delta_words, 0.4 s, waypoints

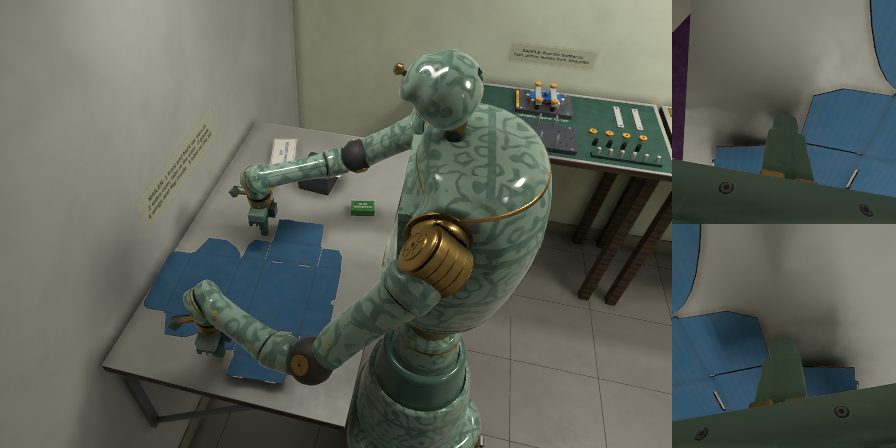R -211 1119 1075, 2 100 0, 16 0 99, 0. L -280 1121 661, 1 100 -1, 17 1 98, 0. Base. Camera 1145, 0 71 70, 100 -1 0

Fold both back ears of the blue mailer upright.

R left 2 down 6 tipleft 1 L left 2 down 6 away 2 tipaway 0 B500500500
